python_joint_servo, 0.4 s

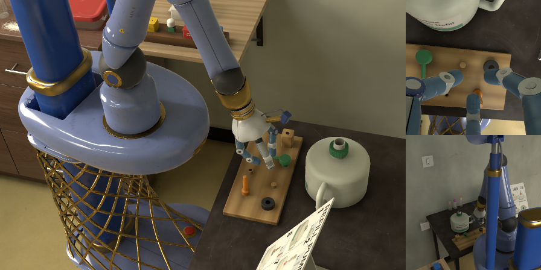R joints -10 15 1 146 60 0 51, 401 63 137, 33 6 -94, -15 -98 -12, 30, tips 0 -23 146, 20 11 147, -20 11 147. Torso joints 502. Base. Camera 932 -885 1328, -42 56 -71, 85 53 -9
arm.servo_j([-0.173, 0.265, 0.014, 2.543, 1.046, -0.006, 0.885])
arm.gripper.move(0.030)
arm.move_thumb(0.000, -0.023, 0.146)
arm.move_index(0.020, 0.011, 0.147)
arm.move_middle(-0.020, 0.011, 0.147)
torso.move(0.502)
base.move(0.000, 0.000, 0.000)

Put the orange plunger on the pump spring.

arm.servo_j([-0.660, 0.417, -0.593, 2.465, 0.760, 0.340, 1.137])
arm.move_thumb(0.000, -0.022, 0.147)
arm.move_middle(-0.020, 0.012, 0.147)
